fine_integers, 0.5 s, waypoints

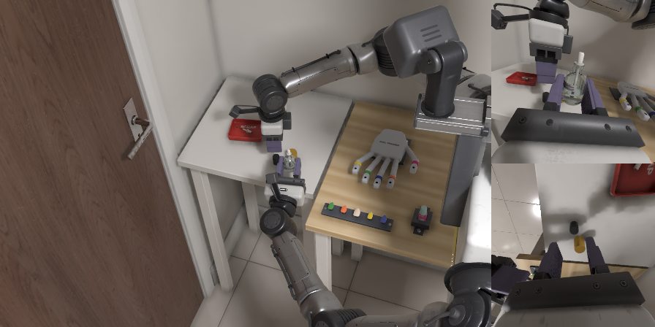R 557 -357 873, 0 0 -100, 21 -98 0, 42. L 491 -268 893, 7 -98 21, -100 -7 0, 31. Base. Camera 166 752 2131, 27 -61 -75, -95 -29 -11
55657,-35679,87297,31202,3370,-41,4182,49148,-26763,89346,11030,-10246,13583,3077,0,0,0

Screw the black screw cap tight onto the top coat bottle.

55815,-35904,82683,31251,3382,-18,4182,49213,-26789,89402,11014,-10257,13593,23,1,-2,0
